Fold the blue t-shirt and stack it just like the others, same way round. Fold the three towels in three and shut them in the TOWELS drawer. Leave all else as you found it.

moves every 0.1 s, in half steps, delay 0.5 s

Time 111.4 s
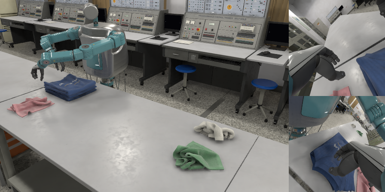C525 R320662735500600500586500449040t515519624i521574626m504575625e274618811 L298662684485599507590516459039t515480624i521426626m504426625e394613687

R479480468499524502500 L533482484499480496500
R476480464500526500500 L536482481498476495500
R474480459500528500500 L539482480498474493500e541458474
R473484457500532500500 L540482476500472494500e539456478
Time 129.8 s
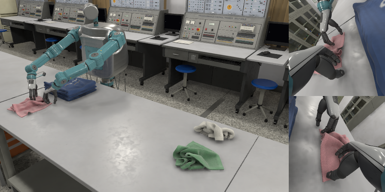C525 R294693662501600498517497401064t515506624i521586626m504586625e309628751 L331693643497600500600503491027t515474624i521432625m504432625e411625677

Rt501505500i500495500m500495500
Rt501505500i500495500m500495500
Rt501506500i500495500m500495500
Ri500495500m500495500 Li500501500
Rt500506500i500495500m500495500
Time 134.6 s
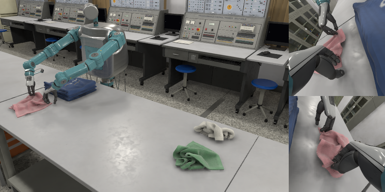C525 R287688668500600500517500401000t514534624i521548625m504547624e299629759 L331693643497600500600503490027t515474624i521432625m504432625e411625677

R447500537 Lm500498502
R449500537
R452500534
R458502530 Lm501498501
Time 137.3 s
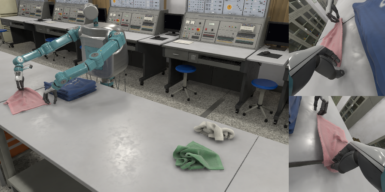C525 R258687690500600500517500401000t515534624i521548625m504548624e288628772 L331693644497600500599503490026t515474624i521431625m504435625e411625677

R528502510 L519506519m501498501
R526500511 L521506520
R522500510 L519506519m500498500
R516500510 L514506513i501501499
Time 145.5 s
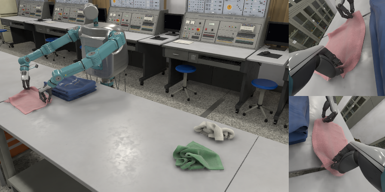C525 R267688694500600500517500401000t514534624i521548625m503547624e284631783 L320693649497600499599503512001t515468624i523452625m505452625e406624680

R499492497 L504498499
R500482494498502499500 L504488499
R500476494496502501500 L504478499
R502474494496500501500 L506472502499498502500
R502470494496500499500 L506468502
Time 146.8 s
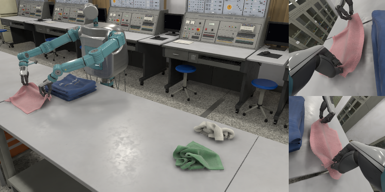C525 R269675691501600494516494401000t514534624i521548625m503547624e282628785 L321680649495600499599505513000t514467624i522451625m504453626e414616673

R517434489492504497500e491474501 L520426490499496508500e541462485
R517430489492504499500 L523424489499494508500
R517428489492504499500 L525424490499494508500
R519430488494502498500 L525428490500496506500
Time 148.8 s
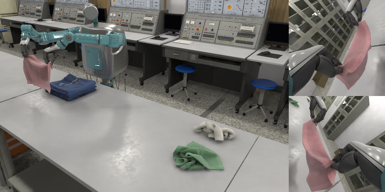C525 R286617679502597475508475403000t515535624i521548625m505548625e279607779 L341618640476597494594525524000t514467624i522451625m504452626e444588666

R499500502
hold
hold
hold
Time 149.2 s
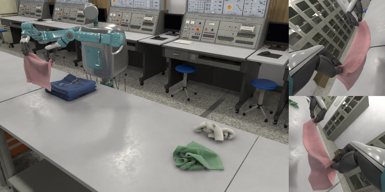C525 R287614678502597474508474404000t515535624i521548625m505548625e279605778 L342615639475597493594525524000t514467624i522451625m504452626e445587666

hold
R500500500
hold
hold
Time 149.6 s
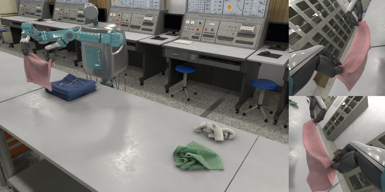C525 R287614679502597474508474404000t515535624i521548625m505548625e279605779 L342615640475597493594525524000t514467624i522451625m504452626e445587666

hold
hold
hold
hold
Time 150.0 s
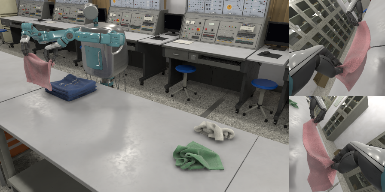C525 R287614679502597474508474404000t515535624i521548625m505548625e279605779 L342615640475597493594525524000t514467624i522451625m504452626e445587666

hold
hold
hold
hold
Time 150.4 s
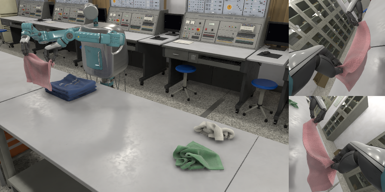C525 R287614679502597474508474404000t515535624i521548625m505548625e279605779 L342615640475597493594525524000t514467624i522451625m504452626e445587666

hold
hold
hold
hold
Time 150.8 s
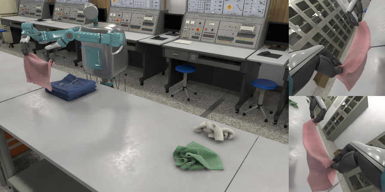C525 R287614679502597474508474404000t515535624i521548625m505548625e279605779 L342615640475597493594525524000t514467624i522451625m504452626e445587666

hold
hold
B500502500
B499506500
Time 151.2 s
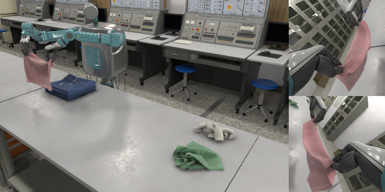C525 R287614679502597474508474404000t515535624i521548625m505548625e279605779 L342615640475597493594525524000t514467624i522451625m504452626e445587666

B498513500
B497520500
B496527500
B495534500
B494540500
B494545500
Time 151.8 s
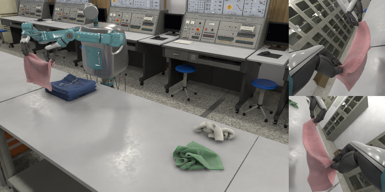C525 R288614678502597474508474404000t515535624i521548625m505548625e282605777 L343615639476597493594525524000t514467624i522451625m504452626e448587664

B493550500
B492554500
B491558500
B491562500
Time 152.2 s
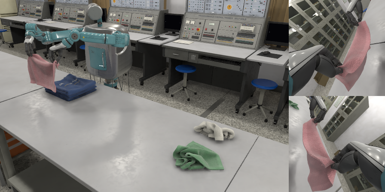C525 R300614672502597474508474404000t515535624i521548625m505548625e295605771 L355615633476597493594525524000t514467624i522451625m504452626e461587658

B491565500
B491567501
B490568501
B490569500
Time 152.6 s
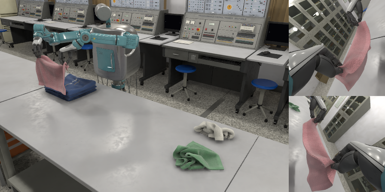C525 R321614661502597474508474404000t515535624i521548625m505548625e317605760 L376615622475597493594525524000t514467624i522451625m504452626e483587647

B490570500
B490569500
B490567500
B491565500
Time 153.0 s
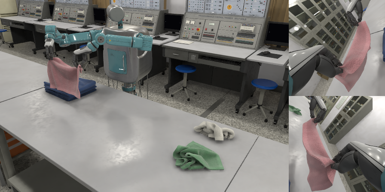C525 R351614645502597474508474404000t515535624i521548625m505548625e343605745 L407615606475597493594525524000t514467624i522451625m504452626e510587633

B491563500
B491560500
B492556500
B493551500
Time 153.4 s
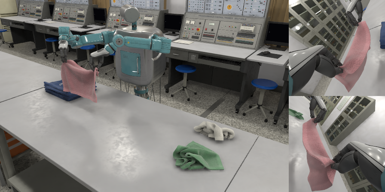C525 R376614633502597474508474404000t515535624i521548625m505548625e371605731 L431615594475597494594525524000t514467624i522451625m504452626e538587619

B494546500
B494541500
B495535500
B496528500
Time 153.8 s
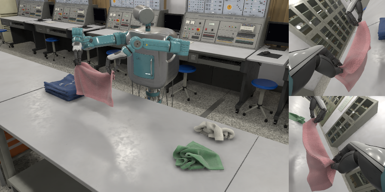C525 R401614620502597474508474404000t515535624i521548625m505548625e396605719 L456615581475597494594526524000t514467624i522451625m504452626e562587606

B497522500
B497516500
B498509500
hold
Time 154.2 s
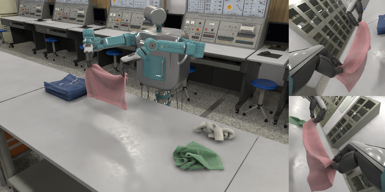C525 R420614610501597474508474404000t515535624i521548625m505548625e412605710 L476615571475597494594526524000t514467624i522451625m504452626e579587597

hold
hold
hold
hold
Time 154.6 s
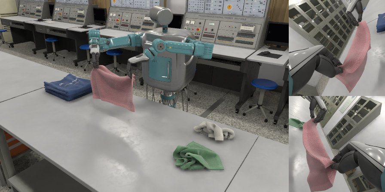C525 R427614606501597474508474404000t515535624i521548625m505548625e419605707 L483615567475597494594526524000t514467624i522451625m504452626e586587594

hold
hold
R498510493502498501500 L498510493500502500500
R496520486502496501500 L496520486501504498500
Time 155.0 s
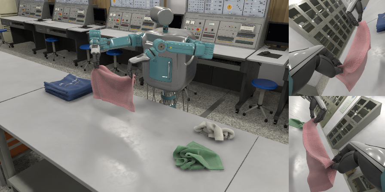C525 R427614607502597474508474404000t515535624i521548625m505548625e419605707 L482615568475597493594525524000t514467624i522451625m504452626e585587594

R496528482503494499500 L494526481501506496500
R496528482503494499500 L496526482501506496500
R495530484504494501500 L496528486501506498500
R496532486504494501500 L496530486501506498500
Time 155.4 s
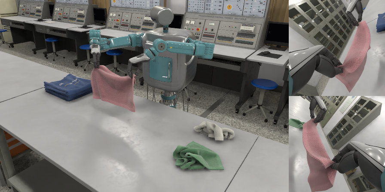C525 R427614607502597474508474404000t515535624i521548625m505548625e419605706 L482615568475597493594525524000t514467624i522451625m504452626e585587594

R498536489504494501500 L498534489499506496500
R499540491504494499500 L498538493499508496500
R501544498504496499500 L501542498501506496500
R503548503504498501500 L503548503502502494500
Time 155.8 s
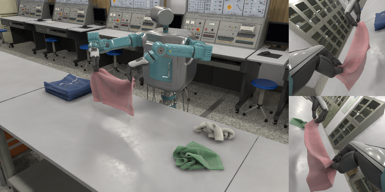C525 R426620603503597476512476404000t515535624i521548625m505548625e421607703 L481621564477597495595523520000t514467624i522451625m504452626e582591593

R506552508506498502500 L506552508500500494500
R508558513506500500500 L508558513500500494500e509512499
R514562520506500500500 L514562522502500494500
R520564528506500502500 L519564530502500494500
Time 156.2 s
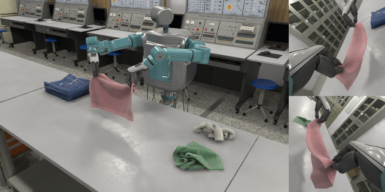C525 R425630601504598480517480403000t515535624i521548625m505548625e423611701 L481630562480598497597520515000t514467624i522451625m504452626e580595593

R528566541506500502500e488530542 L528568541
R537570553506500500500e486530552 L535570552499500496500
R541572559506500500500 L541572559500500494500
R542572561506500500500 L542572561502500494500
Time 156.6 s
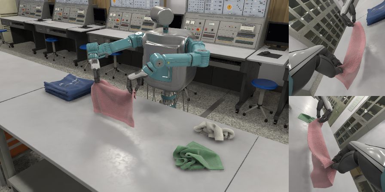C525 R427640603503599484517483403000t515535624i521548625m505548625e422616704 L482640564484599497598516515000t514467624i522451625m504453626e581598593

R544572562506500500500 L544572562502500494500
R546572564506500502500 L546570564502500494500e537516504
R545572566506500502500 L547572567502500494500
R546570564 L545570566502500494500
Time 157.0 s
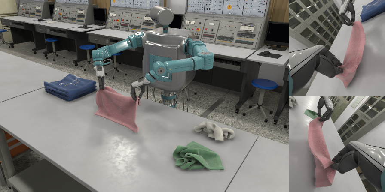C525 R433655613502599488517488402000t515534624i521548625m505547625e420623713 L489655574488599497598513515000t514467624i522451625m504453626e590602593

R543564559504500499500 L540564561502500494500
R539556554506498500500 L537556553502500494500
R532546547 L532546547
R526538541504500499500 L528538541501500496500
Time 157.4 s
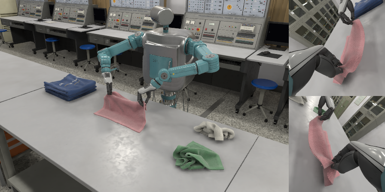C525 R444672628501600492517492402000t515534624i521548625m505547624e419630725 L500672589492600499598508516000t514467624i522452625m504453626e597607594

R522530533 L522528533
R519524525 L519524525
R512518519502500501500 L514518520499500497500
R511514517 L511514517
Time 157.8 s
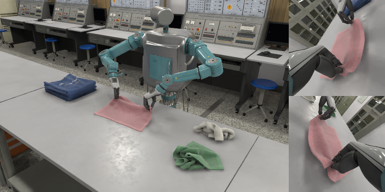C525 R452684640501600495518495402000t515534624i521548625m505547624e421635733 L508684601495600500599505516000t514467624i522452625m504453626e603614596

R508512513 L508512513
R507510511 L507510511
R506508508 L506508508
R506508506502500501500 L504506506
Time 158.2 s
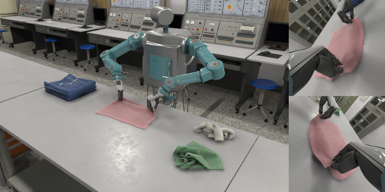C525 R456689645501600496517496402000t515534624i521548625m505547624e422638737 L512689606496600500599504516000t514467624i522452625m504453626e605618597

R504506506 L504504506
R502504505e497494501 L503504503501500498500
L501502503
hold
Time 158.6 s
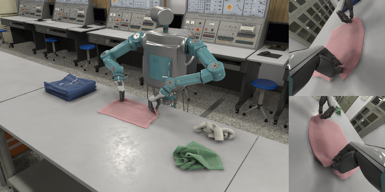C525 R458691648501600497517497402000t515534624i521548625m505547624e422638739 L514692609497600499599503516000t514467624i522452625m504453626e606620598

hold
R500500500t504533485i497479489m500492495 L500498500t505466485i496521489m501510493
R500496500t502516494i499496497m499506499 L500494500t503482493i499504497m500496498
R499494502t501492500i500520502m499522502 L500492500t501507499i500481501m500474502
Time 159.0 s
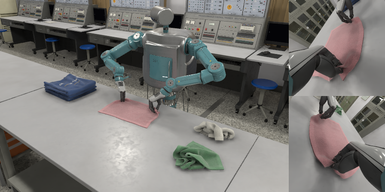C525 R459692649500600497517497402000t515534624i521548625m505547624e422638739 L514692610498600499599502516000t514467624i522452625m504453626e606620598

R499492502t500479501i500530501m500527502 L500492500t501520500i500468501m499470500
R498490499t501474501i500527500m500522501 L502492501t501525501i499473500m501476500
R498490499t500482500i500519498m500516499 L503490499499502502500t500517501i499482499m501486499
R500488500t500494499i500507499m500508499 L503490499t500506500i499494499m501495499
R501488503 L502490501i500499500
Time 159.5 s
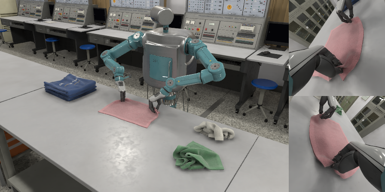C525 R459691649500600498517498402000t514535624i521550625m504551624e422638739 L514692610498600500599502516002t514466624i522449625m503449625e606619598

R499488504t500501500 L502488501t500499500
R498488506 L504488501
R500486506 L508490501
R499488508 L510490501
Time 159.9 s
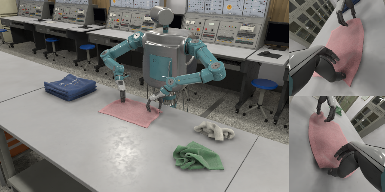C525 R459689649500600497517497402053t515512624i521581625m504580625e421637739 L515689610497600499599503515053t515488624i521419625m504420626e607618598

R499490510500498500500 L510492501
R498492512500496500500 L509492503500504500500
R499492510500494500500 L509492503502506501500e504484499
R496490507500492500500 L509490499500508500500
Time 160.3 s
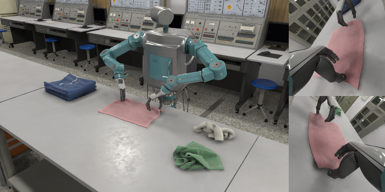C525 R459686650500600497517497402052t515513624i521581625m504581625e421635740 L516687610497600499599503515052t515487624i521420626m504420625e609617598

R489482502500482500500 L508482490501518498500
R482472496500470500500 L504470482501528498500
R477466488500468500500 L496464473500530500500
R475468481501468498500 L491466470500530500500
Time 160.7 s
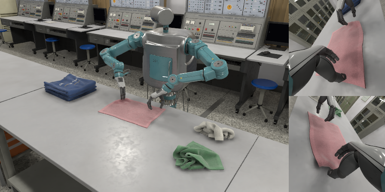C525 R458685652500600497519497402052t515513624i521581625m504581625e420633742 L518685611497600499599503513052t515487624i521420626m504420625e611615598

R477476480501468498500 L490474469500530500500
R479486480500468500500 L489482471500530500500
R480492478500470500500 L488488473500530500500
R481494476500472500500 L488492475500528500500
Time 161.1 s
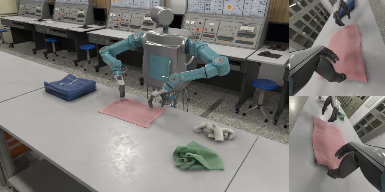C525 R456680652501600497535497406052t515513624i521581625m504581625e417628742 L519681608497600500600503499052t515487624i521420626m504420625e611608597

R483494477500476500500 L487496476500526500500
R484496480499478502500 L487496476500522500500
R484498480499480502500 L489498477500520500500
R485500482500484500500 L490498480500518500500
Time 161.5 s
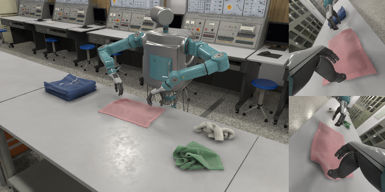C525 R450676647502600498557497418052t515513624i521581625m504581625e417626736 L516675601497600500597503475052t515487624i521420626m504420625e608604596

R491500489500490500500 L493500489
hold
hold
hold
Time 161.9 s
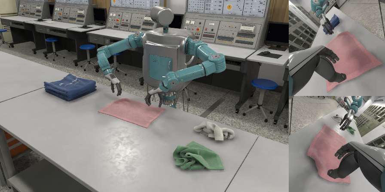C525 R447675643502600498569497428052t515513624i521581625m504581625e417627729 L514674597497600501592503460052t515487624i521420626m504420625e603607595

R500500500
hold
hold
R499498502
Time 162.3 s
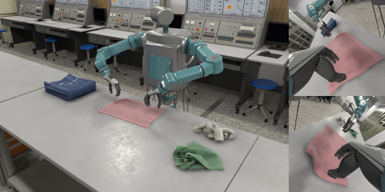C525 R446675641502600498573497432052t515513624i521581625m504581625e418627727 L513674595498600501589503455052t515487624i521420626m504420625e601607594

hold
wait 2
R499508496500496500500 L497502501502502505500
R499516491500492500500 L497504503505502510500
R498524487500488500500 L494510506509504516500
